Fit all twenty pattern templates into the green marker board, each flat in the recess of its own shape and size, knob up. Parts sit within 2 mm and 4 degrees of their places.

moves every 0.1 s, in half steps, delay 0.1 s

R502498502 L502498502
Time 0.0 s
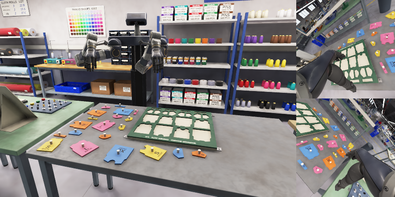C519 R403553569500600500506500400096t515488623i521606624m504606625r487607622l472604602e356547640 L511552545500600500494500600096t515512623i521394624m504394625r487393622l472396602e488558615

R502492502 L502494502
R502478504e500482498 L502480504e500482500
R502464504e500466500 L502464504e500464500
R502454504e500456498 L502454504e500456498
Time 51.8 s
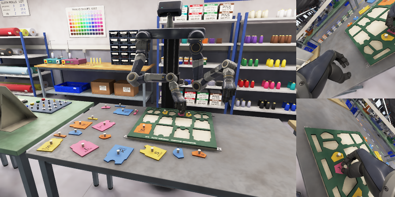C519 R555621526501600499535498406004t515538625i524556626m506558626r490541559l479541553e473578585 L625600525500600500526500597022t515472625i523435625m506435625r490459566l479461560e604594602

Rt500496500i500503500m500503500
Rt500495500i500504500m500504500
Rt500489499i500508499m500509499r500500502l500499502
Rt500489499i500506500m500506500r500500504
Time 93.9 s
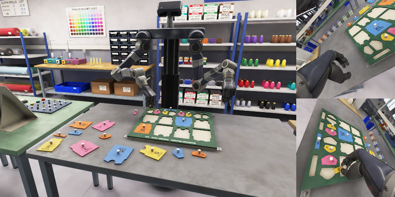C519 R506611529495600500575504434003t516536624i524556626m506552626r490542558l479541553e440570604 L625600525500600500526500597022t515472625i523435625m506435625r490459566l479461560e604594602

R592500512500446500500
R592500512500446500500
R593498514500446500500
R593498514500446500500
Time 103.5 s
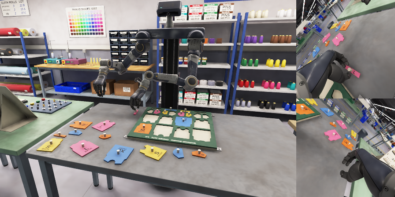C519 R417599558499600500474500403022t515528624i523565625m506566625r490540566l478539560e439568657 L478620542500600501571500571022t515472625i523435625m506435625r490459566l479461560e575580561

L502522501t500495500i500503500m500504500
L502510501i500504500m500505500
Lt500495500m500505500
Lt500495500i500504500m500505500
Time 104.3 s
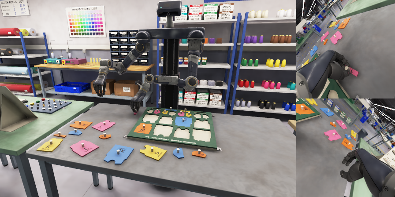C519 R417599558499600500474500403022t515528624i523565625m506566625r490540566l478539560e439568657 L478624542500600501571500570005t515464625i524442626m506446626r490459566l479461560e576582562

Lt500494498i500502499m500501499
Lt501490497i499503499r500500497l500500497
L502496501t500494498i500502499
L504478501i499504499m500502499r500500497
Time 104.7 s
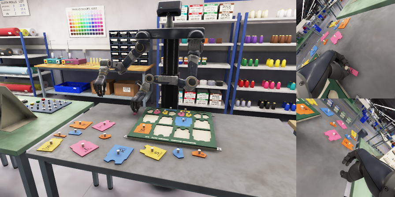C519 R417599558499600500474500403022t515528624i523565625m506566625r490540566l478539560e439568657 L478624542500600501571500570003t515462624i524441626m506446625r490459564l479461558e576582562

L508456500500504500500r500500497l500499498
L526442497500510500500e518492483
L548438495500518500500
L579458493499532498500
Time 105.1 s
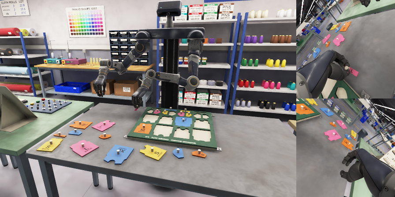C519 R416599558500600500474500403022t515528624i523565625m506566625r490540566l478539560e439568657 L484612541500600501576500565003t515463624i524441625m506447625r491459561l478460555e581581560

L603484491499544498500t501494499r499499499l501500499
L615496490499548498500e599524535
L615500490499548498500t501493498i499505498r500499498l500500498e591516539
L615502490499548498500e579508541
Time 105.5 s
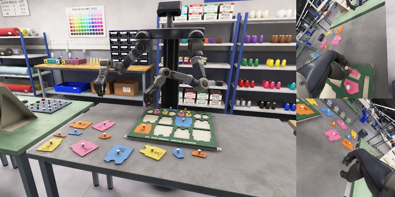C519 R417599558500600500474500403022t515528624i523565625m506566625r490540566l478539560e439568657 L504610539501600499592500539003t515462625i524441626m506447625r490459560l479460555e597585565

L615502490499550498500
L615500490499550498500l500499499
L615500490499550498500
L617502489499550496500
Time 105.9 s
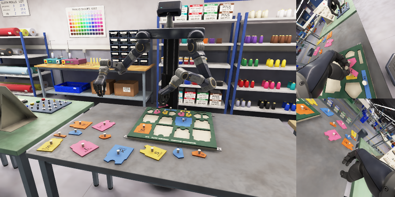C519 R417599558500600500474500403022t515528624i523565625m506566625r490540566l478539560e439568657 L529610536501600497600499503003t515462624i524441625m506447625r490458559l478459553e613587575

L617502489499548496500
L617502489499548498500
L617502487499548498500
L617500487499548498500e553464488
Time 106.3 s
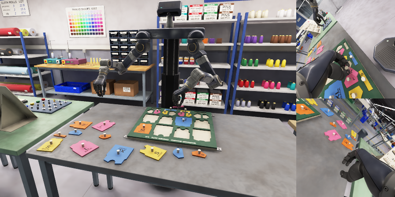C519 R417599558500600500474500403022t515528624i523565625m506566625r490540566l478539560e439568657 L555611533501600495594498467003t515462624i524441625m506447625r490458559l478459553e624583578

L615500488499548498500
L605500490500544500500e552454484
L591502492500538500500e554448483
L576506492499532498500t502495499i499505499m500501500e546450486
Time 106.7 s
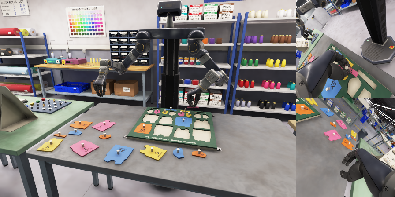C519 R417599558499600500474500403022t515528624i523565625m506566625r490540566l478539560e439568657 L578611530499600494577497437003t515462624i524441625m506447625r490458559l478459553e636575576

L559510495499524498500m501500500l501500501e534458489
L537514498500516500500i499504499l501501501e519476493
L521518501500508500500t501495499r500500501
L508512500l500501501
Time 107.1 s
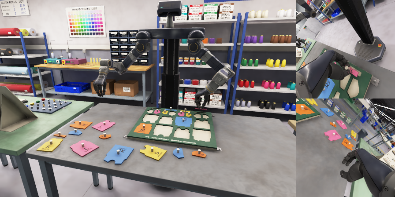C519 R417599558499600500474500403022t515528624i523565625m506566625r490540566l478539560e439568657 L590614529498600494566497425003t515462625i524441626m507447625r490458559l479460554e643567574

L502506501
L501502502
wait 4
L499500502
hold
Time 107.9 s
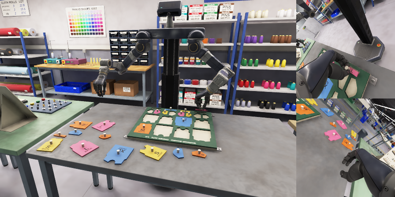C519 R417599558499600500474500403022t515528624i523565625m506566625r490540566l478539560e439568657 L590615529498600494566497425003t515462625i524441626m507447625r490458560l478460554e643567574

hold
hold
L496508501499502498500
L492518502499502496500
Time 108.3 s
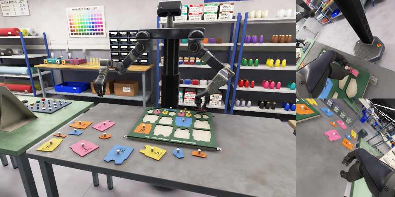C519 R417599558499600500474500403022t515528624i523565625m506566625r490540566l478539560e439568657 L589615529498600494566496425003t515462625i524441626m507447625r490458560l478460554e643567574

L494518502
L498514501
L501510502
L499504504
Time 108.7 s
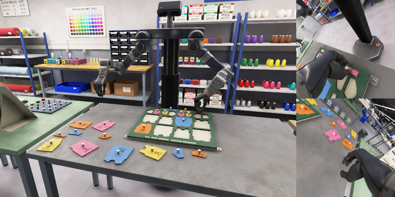C519 R417599558499600500474500403022t515528624i523565625m506566625r490540566l478539560e439568657 L588619529500600494565495424003t515462625i524441626m507447625r490458560l478460554e642568574

L498502507
L496502509
L498504507506500500500
L498506501513500503500t501493498m499501500
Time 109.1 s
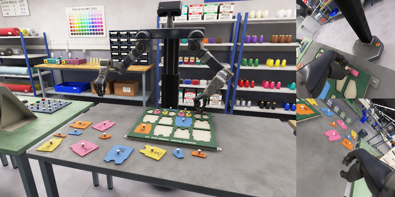C519 R417599558499600500474500403022t515528624i523565625m506566625r490540566l478539560e439568657 L588620530500600494565495424004t516463625i524442625m507447625r490458560l478460554e642569575

L499504496513500503500t501492497
L501504496511500501500t501493498i500503499
Lt500498500i500501500m501500500
Lt500502501i499500500m501499500
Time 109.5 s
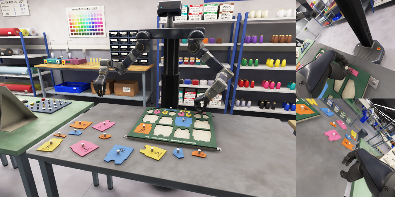C519 R417599558499600500474500403022t515528624i523565625m506566625r490540566l478539560e439568657 L588621529499600503565503424003t516462625i524441626m506448625r490458560l478460554e640568571

Lt500504501i499499500m501497500
Lt500505500i500497500m500496500
Lt500506500i500496500m500495500
Lt500510499i500492499m500490500r500500502l500500502
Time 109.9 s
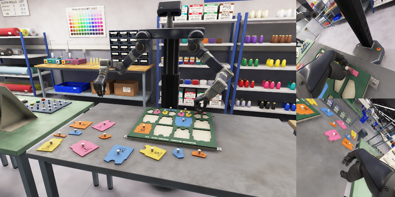C519 R417599558499600500474500403022t515528624i523565625m506566625r490540566l478539560e439568657 L588621529499600503565503424009t516465625i523439626m507444625r490458560l478460554e640568570

Lt499510499i500496499r500502503
Lt499509499r500502504
Li500501500l500500502
Lr500500502
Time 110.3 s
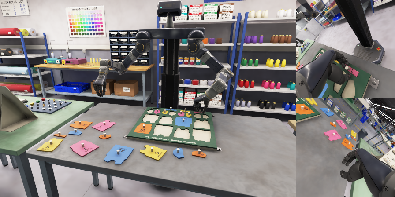C519 R417599558499600500474500403022t515528624i523565625m506566625r490540566l478539560e439568657 L588621529499600503565503424025t515475624i523434625m507435625r490460563l478460556e640568570

Lt499500500r500500502l500500502
Lt500499500m499500500
Lt500498500r500500502l501501502
Lt500497500
L501496502t500501500i500496500m500496500
L501480502
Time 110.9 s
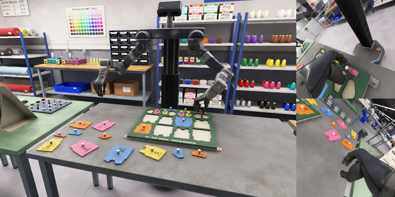C519 R417599558499600500474500403022t515528624i523565625m506566625r490540566l478539560e439568657 L588621529499600503565503424024t515474624i523435625m506435625r490460566l479461559e640568570

L501462502e516474490
L501452502498500499500t500500501e525460487
L501452502495500497500e522468490
L501464502e515478494
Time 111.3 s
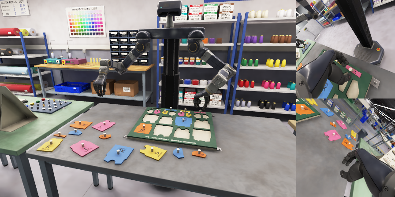C519 R417599558499600500474500403022t515528624i523565625m506566625r490540566l478539560e439568657 L588613529500600502565501424030t515476624i523431625m506431625r490460566l479461560e643563569

L501480502498500501500e509484495
L501492502e505490497
hold
hold
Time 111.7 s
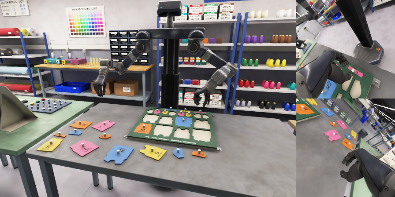C519 R417599558499600500474500403022t515528624i523565625m506566625r490540566l478539560e439568657 L588609529500600500565500424029t515475625i523431625m506431625r490460566l479461560e645560568

hold
B503498500
B511491500
B522482500
B532474500
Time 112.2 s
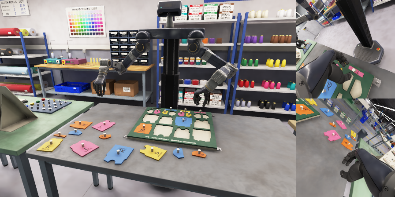C519 R416598557499600499474499403022t515528624i523565625m506566625r490540566l478539560e437568656 L587609528500600500565500424029t515475625i523431625m506431625r490460566l479461560e643559566

B539468500
B543465500
B544464500
B542466500
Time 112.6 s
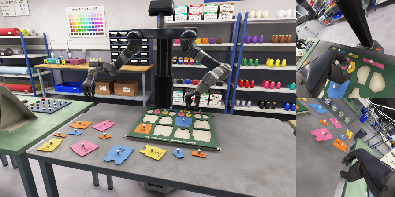C519 R397599544500600500474500403022t515528624i523565625m506566625r490540566l478539560e420568643 L568609515500600500565500424029t515475625i523431625m506431625r490460566l479461560e626560554

B536471500
B527478500
B517486500
hold
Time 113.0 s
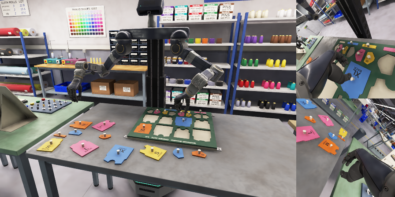C519 R380599532500600500474500403022t515528624i523565625m506566625r490540566l478539560e403568631 L551609503500600500565500424029t515475625i523431625m506431625r490460566l479461560e609560542

hold
hold
hold
R495504497
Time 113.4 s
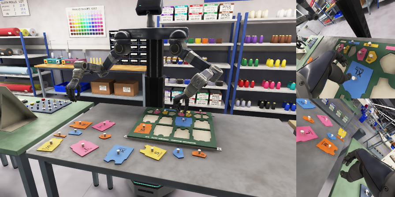C519 R380598532499600499474499403022t515528624i523565625m506566625r490540566l478539560e402568630 L551609503500600500565500424029t515475625i523431625m506431625r490460566l479461560e608560541

hold
hold
hold
hold
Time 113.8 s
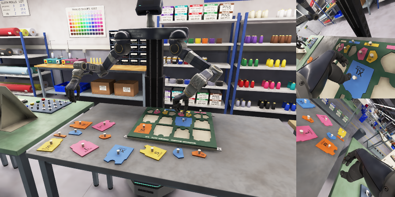C519 R378599531500600500474500403022t515528624i523565625m506566625r490540566l478539560e401568630 L550609502500600500565500424029t515475625i523431625m506431625r490460566l479461560e608560541

hold
L484500494500492500500t500496499i500504500m500504500
L463502487500482500500
L445504480500474500500i500499500m500499500
